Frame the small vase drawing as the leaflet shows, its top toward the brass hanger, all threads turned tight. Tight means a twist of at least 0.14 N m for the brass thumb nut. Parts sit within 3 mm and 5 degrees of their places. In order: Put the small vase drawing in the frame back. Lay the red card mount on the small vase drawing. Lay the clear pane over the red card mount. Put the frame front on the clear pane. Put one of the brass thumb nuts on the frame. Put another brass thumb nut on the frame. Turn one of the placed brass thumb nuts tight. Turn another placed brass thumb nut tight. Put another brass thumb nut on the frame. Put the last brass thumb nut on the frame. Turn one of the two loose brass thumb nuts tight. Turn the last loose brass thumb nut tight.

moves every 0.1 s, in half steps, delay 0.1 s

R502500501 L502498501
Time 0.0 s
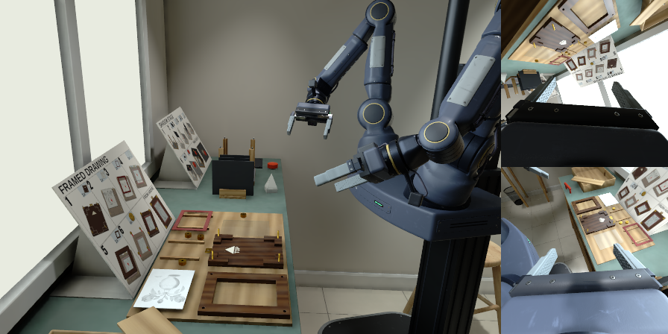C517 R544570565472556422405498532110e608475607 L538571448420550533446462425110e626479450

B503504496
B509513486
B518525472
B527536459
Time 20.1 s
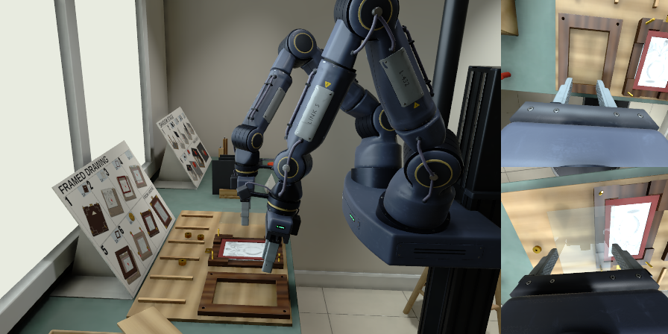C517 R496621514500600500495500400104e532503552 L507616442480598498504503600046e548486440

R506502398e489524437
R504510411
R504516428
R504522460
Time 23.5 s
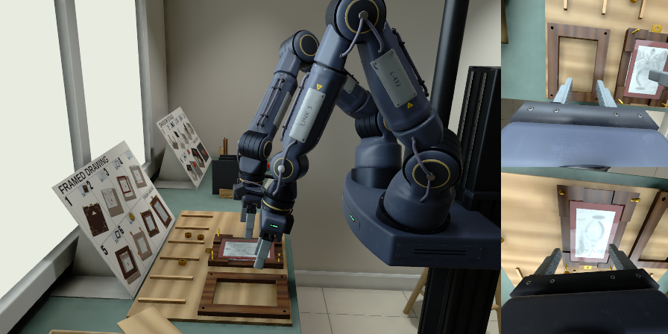C517 R496621497489599497517499401085e532504539 L502618451473596500504501600046e545487446

R492482565503436526482e519472556 L473542545503500513500
R492484570509432522500 L487536522503500508500
R494488575515428519481 L497522505
R497492579520424514500 L503510499
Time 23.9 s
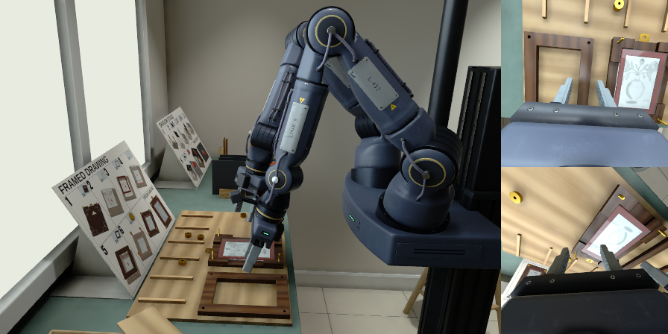C517 R494617511474596491560509421053e537497550 L496626458466594502504500600046e536495461

R499498584525422508489
R498504581526424502500
R499508580524426496497
R502512577521428488500
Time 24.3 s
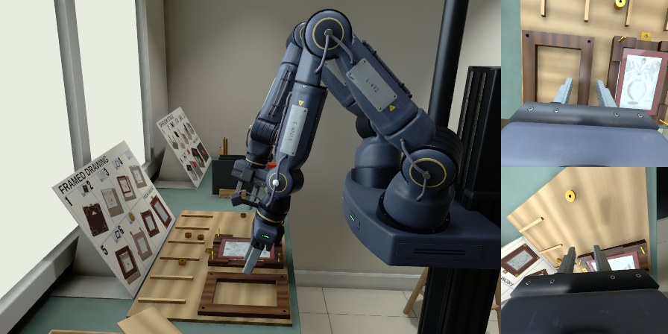C517 R493618528475596493592522466032e538497565 L497627458466594502504500600046e535496462

R504516569520432483500
R504518564515436478500
R505520558513440478500
R505522554511448478500
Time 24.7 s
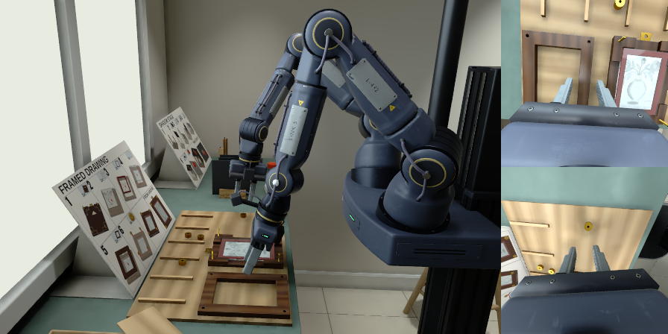C517 R493621543490599496598510515032e537505582 L497627458466594502505500600046e535496461

R505524536508464484500
R502528519504482493500
R502522505503494499500
R503510499
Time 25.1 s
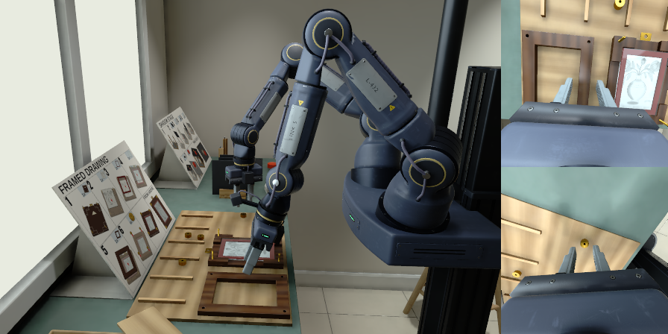C517 R494627549500600499593500536032e535512588 L497627458466594502505500600046e535496461

hold
R503500499500500500500
hold
hold
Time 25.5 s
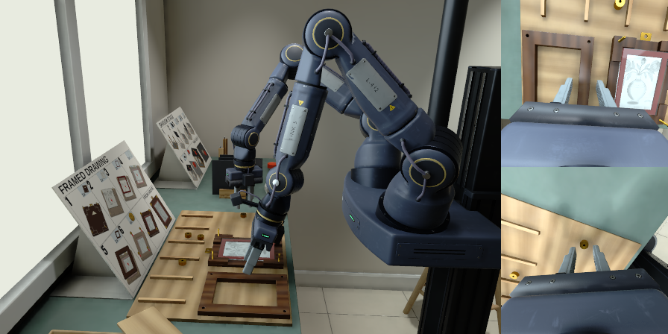C517 R494628549500600500593500537032e534513587 L497627458466594502505500600046e535496462

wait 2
R500506500 L502508501
R500514500 L502518501
R501526498 L500528500
R501532498 L501532498
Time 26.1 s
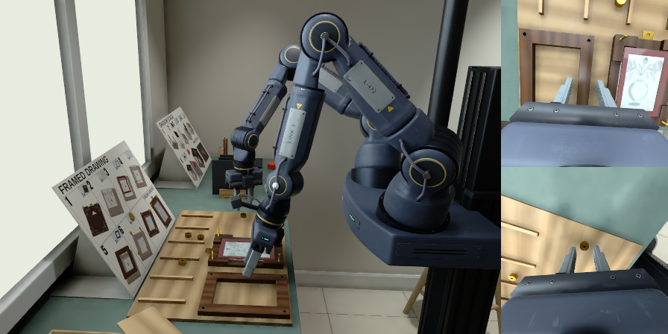C517 R494630549500600500593500536032e533514587 L497630459466594502504500600046e534497463

R501526498 L502528501
R502516501 L502518501
R503508499 L503508499
R503504499 L503504499
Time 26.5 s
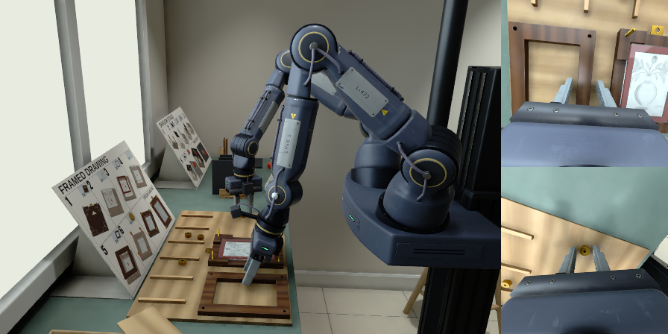C517 R494635549500600500593500536032e531517586 L496635459466594502505500600046e530503465

hold
hold
hold
R502498501500500500468 L501498498500500500472
hold
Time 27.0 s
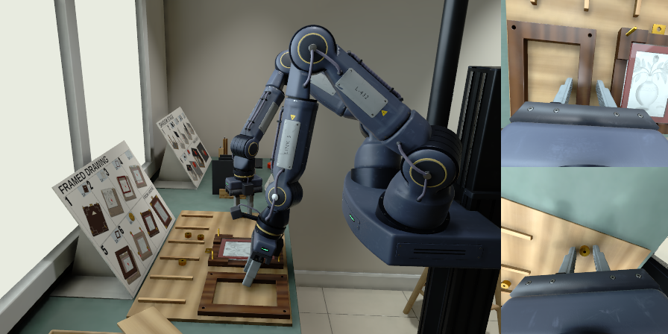C517 R494635549500600500593500536032e530518586 L497635459466594502504500600046e529503465

hold
hold
hold
hold
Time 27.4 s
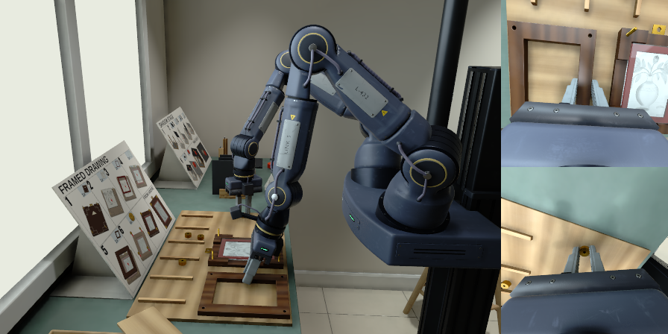C517 R494635549500600500593500536019e531518586 L497635458466594502504500600026e529503465

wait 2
L503484499
L502466501500500500490
L502438505
L499418515
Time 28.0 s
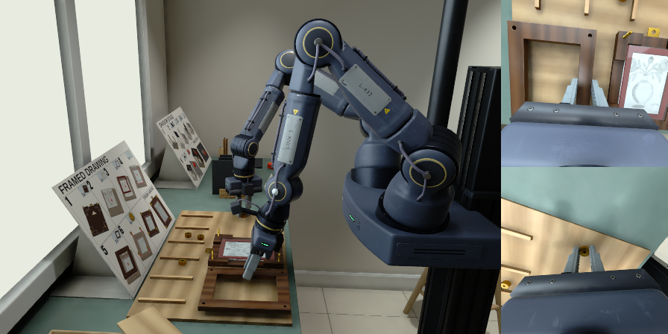C517 R494635549500600500593500536019e531518586 L497631459466594502504500600026e531500464

L497430552
L493456590
R500500500 L490478615
L490486620
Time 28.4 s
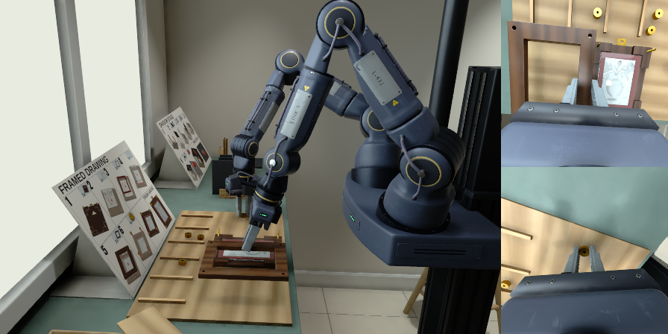C517 R494635549500600500593500536019e531518586 L495619471466594502504500600026e543490466

L491496618
L490504615
L492510610499502502500
L494516598
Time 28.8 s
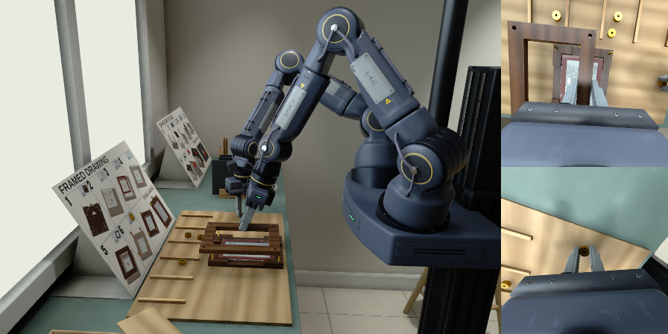C517 R494635549500600500593500536019e530518586 L493619496466594502504500600026e548493484

L495522560
L498526521
L502518501
hold
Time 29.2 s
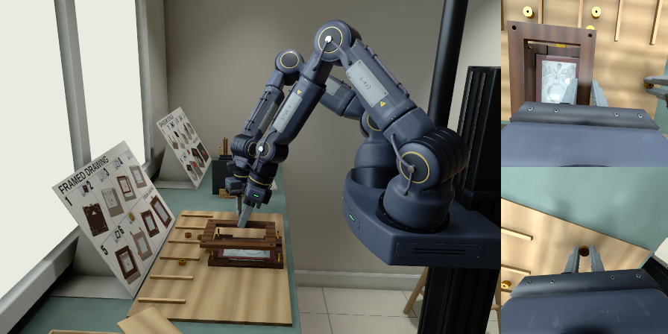C517 R494635549500600500593500536019e530518586 L492624507466594501505500600026e549499495

hold
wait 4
L500498496
hold
hold
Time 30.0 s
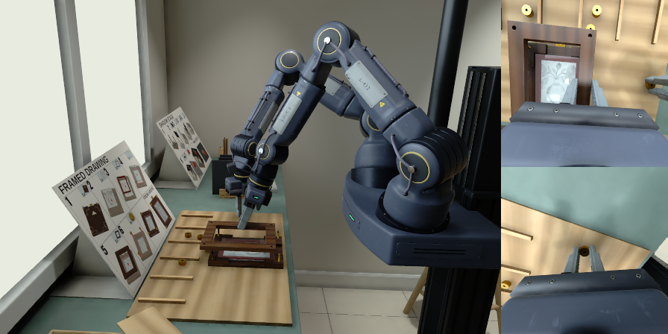C517 R494635549500600500593500536019e530518586 L492624507466594501505500600026e548500495

hold
L513498497
L522498495
L527500495
L524500496
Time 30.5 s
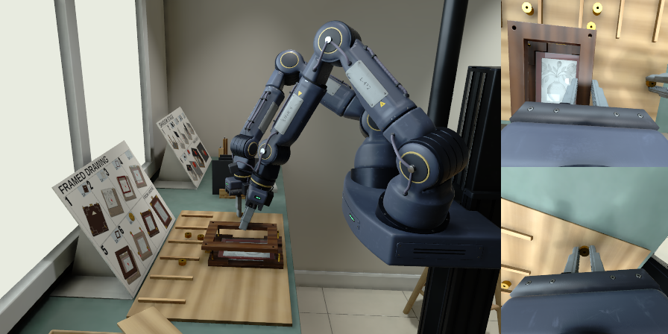C517 R494635549500600500593500536019e530518586 L494624506466594502505500600026e549499495

L517502497
L508504497
L504512497
L501516498
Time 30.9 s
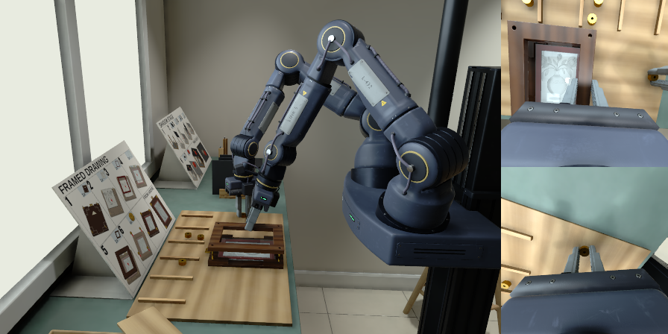C517 R494635549500600500593500536019e530518586 L497625506466594502505500600026e551499497

L501520498
L501524498
L503524499
L504520497
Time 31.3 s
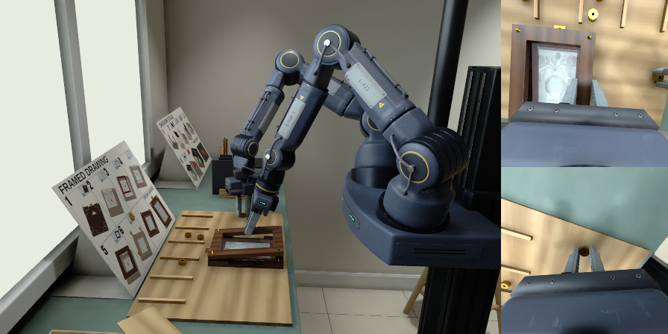C517 R494635549500600500593500536019e530518586 L497628506466594501505500600026e549502498

L504512497
hold
hold
hold
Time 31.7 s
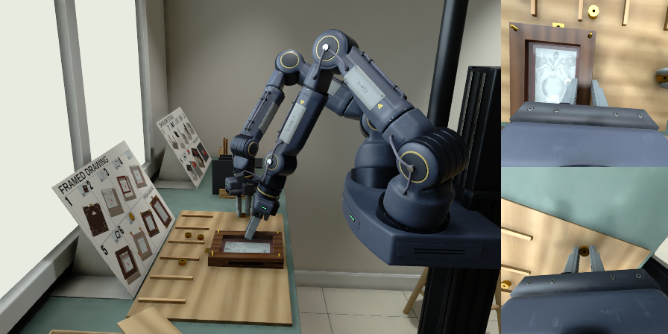C517 R494635549500600500593500536019e530518586 L497631506464593502505500600026e549504501

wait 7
L502502496501500498500
hold
hold
hold
L501502498500500500500
hold
hold
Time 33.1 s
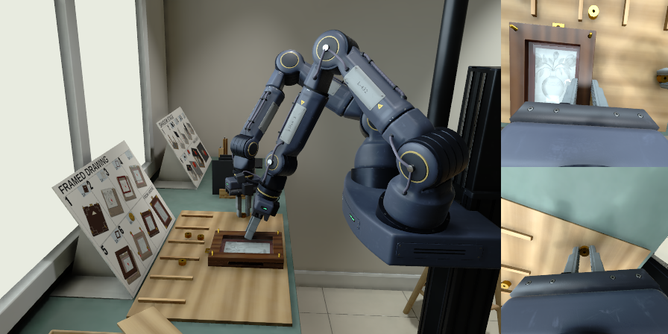C517 R494635549500600500593500536019e530518586 L497631506463593502505500600026e550504501

hold
L504500497500500500500
hold
hold
L501498498500500500500
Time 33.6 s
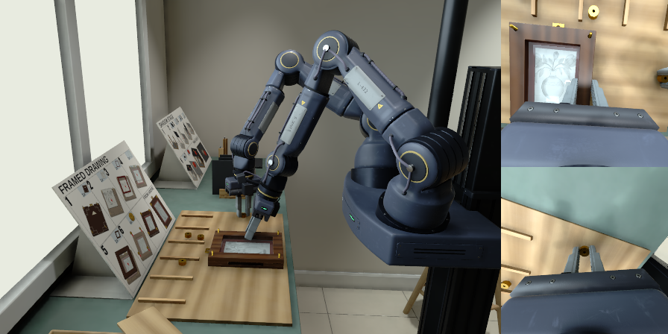C517 R494635549500600500593500536019e530518586 L497631506463593502505500600026e550505502

hold
hold
hold
L501498498501500503500
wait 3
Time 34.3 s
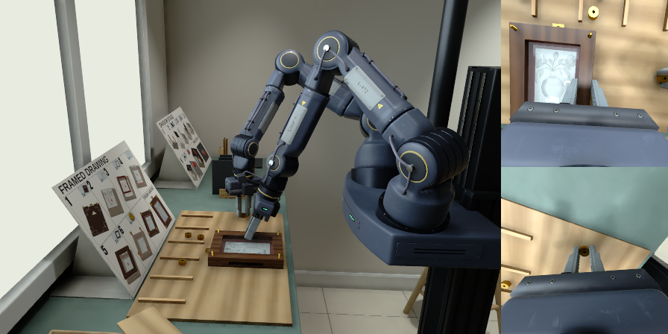C517 R494635549500600500593500536019e530518586 L497631506462593502505500600026e550505503

hold
hold
hold
L503498499499500502500
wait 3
L501500498502500501516
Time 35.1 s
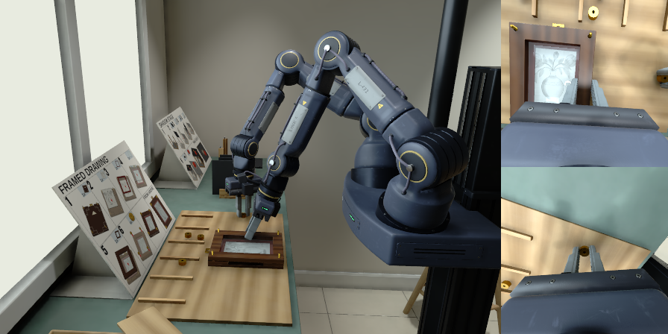C517 R494635549500600500593500536019e530518586 L497631506462592502505500600026e551505503

hold
hold
hold
L501498498
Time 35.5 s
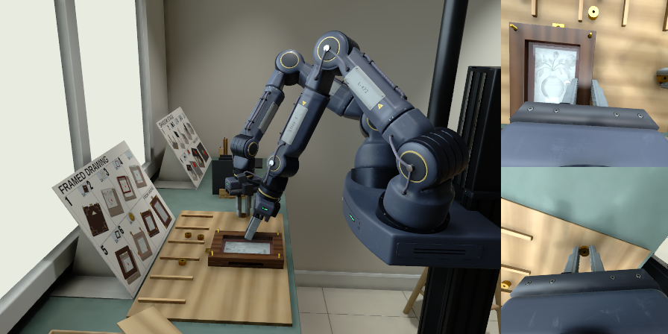C517 R494635549500600500593500536019e530518586 L497631506462592502505500600033e551505503

hold
R501496498 L501496498
R501486498 L503486499
R501470498 L502472496500498500500
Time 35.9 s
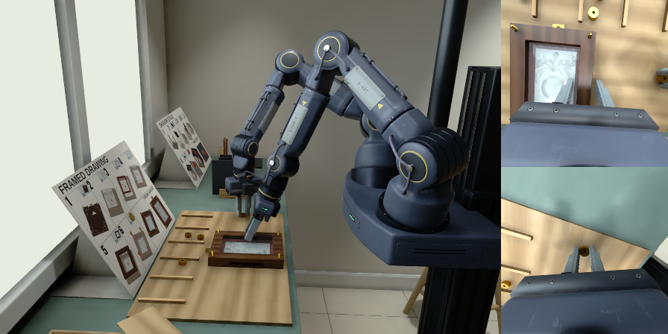C517 R494635549500600500593500536019e530518586 L497631506461592502505500600042e551505503

R504444496500498500500 L491454491505490498500
R506424492500490504500 L476444481513478495496
R511436478503470513500 L454454466525460490500
R518462464504450520500e523466494 L436472453533444487492
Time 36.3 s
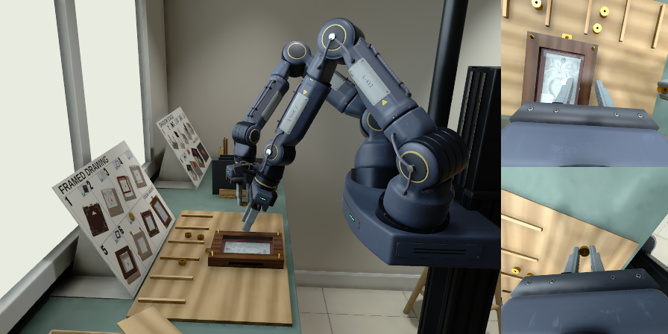C517 R494623548497600500591502541019e535511587 L494622504463593504494494600040e551498495

R523480453505438522500e514474489 L421482443536432486500e429500387
R526484452505434522500 L419486442533428487500
R529486450505430521500 L420492440526426488500
R534488445507424517500 L421502439518426486497
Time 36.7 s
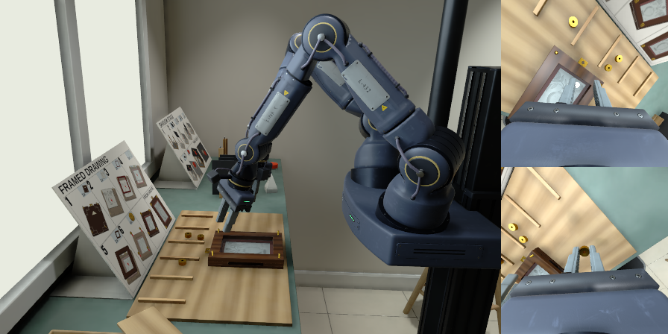C517 R499619539482598499563513577019e539504584 L478618493469595510447474581034e538497474

R536492444510422512500 L431510446510432480500
R537494443510420507500 L442512451505440476500
R540498442513420502500 L450512457503448472500
R542500443514420498500 L455514460501452471500
